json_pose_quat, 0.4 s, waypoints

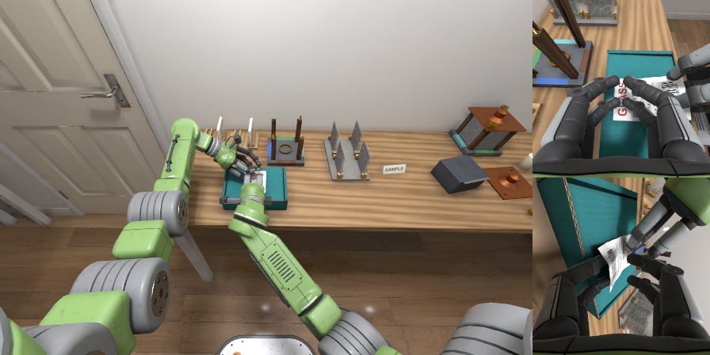R 573 39 920, 82 0 -57, 57 0 82, 25, tips 18 -25 145, 18 16 144, -18 16 145, -18 -23 145. L 657 43 912, 0 -78 -63, -100 1 -1, 4, tips 18 10 146, 18 -10 146, -18 -8 146, -18 9 146. Base. Head 0 52. Camera 108 1 1555, 62 0 -78, 0 -100 0
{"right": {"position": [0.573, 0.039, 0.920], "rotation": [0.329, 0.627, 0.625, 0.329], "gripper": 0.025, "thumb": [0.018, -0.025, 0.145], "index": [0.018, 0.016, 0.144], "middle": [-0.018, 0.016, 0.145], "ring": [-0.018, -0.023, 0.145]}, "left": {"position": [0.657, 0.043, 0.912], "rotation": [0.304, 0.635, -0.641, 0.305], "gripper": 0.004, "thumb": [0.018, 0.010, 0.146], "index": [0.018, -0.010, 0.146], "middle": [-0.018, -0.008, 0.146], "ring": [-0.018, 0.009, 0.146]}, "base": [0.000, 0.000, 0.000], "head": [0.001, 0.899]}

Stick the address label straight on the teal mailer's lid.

{"right": {"position": [0.572, 0.040, 0.920], "rotation": [0.327, 0.628, 0.626, 0.327], "gripper": 0.011, "thumb": [0.018, -0.018, 0.145], "index": [0.018, 0.010, 0.144], "middle": [-0.018, 0.009, 0.144], "ring": [-0.018, -0.014, 0.145]}, "left": {"position": [0.656, 0.043, 0.906], "rotation": [0.304, 0.636, -0.641, 0.303], "thumb": [0.018, 0.010, 0.147], "index": [0.018, -0.010, 0.147], "middle": [-0.018, -0.015, 0.148], "ring": [-0.018, 0.007, 0.146]}}
